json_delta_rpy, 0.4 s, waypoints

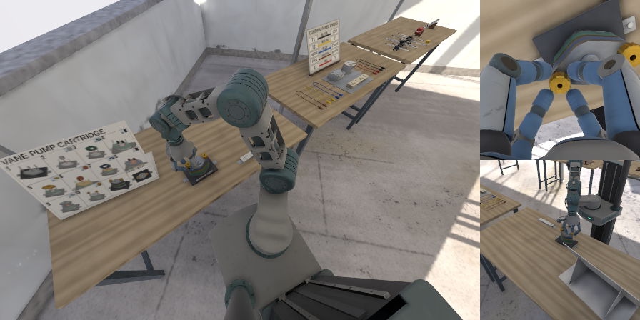R 459 187 111, 0 0 -100, -83 -55 0, 32, tips 0 -26 157, 26 0 157, 0 25 157, -25 0 158. Base. Camera 5 134 720, 51 -23 -83, -41 -91 0

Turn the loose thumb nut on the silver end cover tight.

{"arm": {"position": {"x": 0.7, "y": 0.6, "z": -0.4}, "rotation": {"roll": 0.0, "pitch": 0.0, "yaw": -1.3}, "grip": 0.15, "thumb": {"thumb_x": 0.0, "thumb_y": 4.0, "thumb_z": 0.0}, "index": {"index_x": -5.0, "index_y": 0.0, "index_z": 0.0}, "middle": {"middle_x": 0.0, "middle_y": -5.0, "middle_z": 0.0}, "ring": {"ring_x": 5.0, "ring_y": 0.0, "ring_z": 0.0}}, "base": {"forward": -0.3, "left": 0.0, "turn_left": 0.0}}
